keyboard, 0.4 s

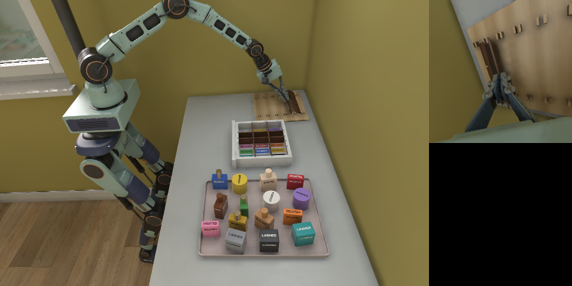R 255 725 1129, 50 87 -1, -87 50 3, 3. Base. Camera 1589, -6 65 76, 100 10 0

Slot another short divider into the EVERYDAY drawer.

> a4 r7 w1 x3
